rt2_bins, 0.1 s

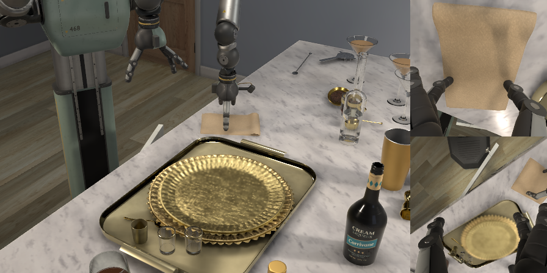R 478 86 265, 0 0 -100, 0 100 0, 126, tips 0 -76 145, 23 103 129, 0 74 147, -23 103 129. L 448 371 24, 0 0 -100, 86 -51 0, 95, tips 0 57 145, 23 -103 129, 0 -56 146, -23 -103 129. Camera 1801 -417 861, -77 40 -50, 46 89 0

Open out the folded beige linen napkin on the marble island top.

0 128 128 128 128 128 128 0 128 128 128 128 128 128 128 128 128 128 128 128 128 128 127 128 128 128 62 128 128 128 128 128 128 128 128 128 128 128 128
